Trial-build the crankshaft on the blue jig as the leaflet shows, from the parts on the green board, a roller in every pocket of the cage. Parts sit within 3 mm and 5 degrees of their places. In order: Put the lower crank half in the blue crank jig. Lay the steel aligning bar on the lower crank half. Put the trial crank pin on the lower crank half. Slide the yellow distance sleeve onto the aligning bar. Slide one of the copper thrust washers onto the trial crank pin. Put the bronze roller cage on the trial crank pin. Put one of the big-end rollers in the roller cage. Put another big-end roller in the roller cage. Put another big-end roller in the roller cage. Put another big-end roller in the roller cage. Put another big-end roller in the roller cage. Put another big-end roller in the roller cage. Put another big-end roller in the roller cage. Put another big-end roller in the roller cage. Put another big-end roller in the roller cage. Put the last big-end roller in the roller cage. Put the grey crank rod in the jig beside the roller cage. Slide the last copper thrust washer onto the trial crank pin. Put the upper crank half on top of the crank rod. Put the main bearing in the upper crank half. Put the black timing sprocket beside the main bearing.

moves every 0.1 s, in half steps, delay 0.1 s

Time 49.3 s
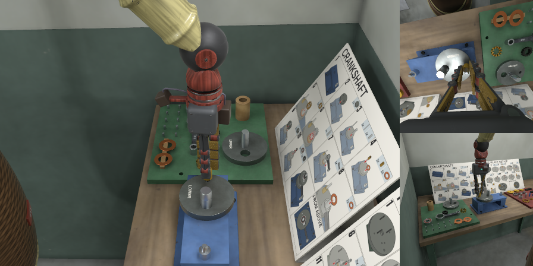C540 R498650406500600500516500599017e422508398

R498506500
hold
hold
R496498498500502500514
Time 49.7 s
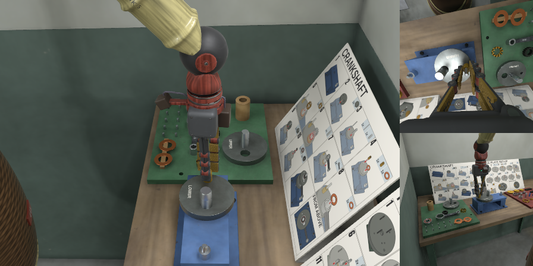C540 R498652406500600500516500599017e423509398

hold
hold
R498498500
hold
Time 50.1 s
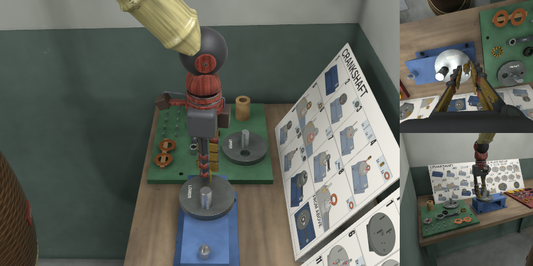C540 R498652406500600500517500599027e423509398

hold
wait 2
R498478500
R498460500
R500440500
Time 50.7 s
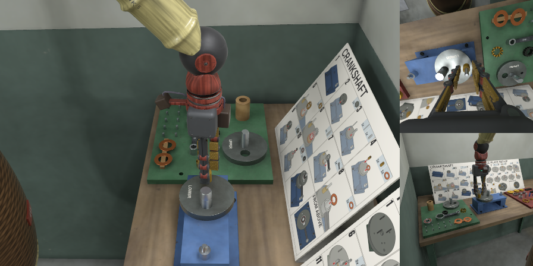C540 R498652406500600500517500599032e423508398

R494436502500496500525
R484440516500478500500
R470452534500460502500
R459468549500444500500
